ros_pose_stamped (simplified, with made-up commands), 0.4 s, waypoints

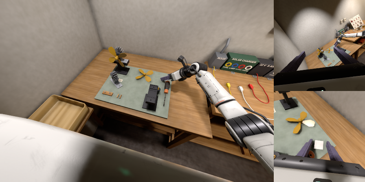R 700 -57 32, 44 47 -77, 73 -69 0, 62. L 207 439 525, 87 -39 -30, -46 -87 -20, 128. Base. Head 15 53. Camera 142 19 550, 58 16 -80, 26 -97 0
right_pose: {position: {x: 0.7003, y: -0.0570, z: 0.0317}, orientation: {x: -0.864, y: -0.371, z: -0.313, w: 0.137}}
right_gripper: {position: 0.0620}
left_pose: {position: {x: 0.2072, y: 0.4388, z: 0.5252}, orientation: {x: 0.766, y: -0.252, z: 0.588, w: 0.062}}
left_gripper: {position: 0.1280}
base: {forward: 0.0000, left: 0.0000, turn_left: 0.000}
head: {pan: 0.263, tilt: 0.927}

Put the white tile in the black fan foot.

right_pose: {position: {x: 0.6999, y: -0.0559, z: 0.0270}, orientation: {x: -0.864, y: -0.371, z: -0.313, w: 0.136}}
left_pose: {position: {x: 0.2071, y: 0.4388, z: 0.5253}, orientation: {x: 0.766, y: -0.252, z: 0.588, w: 0.062}}
base: {forward: -0.0001, left: 0.0000, turn_left: 0.000}
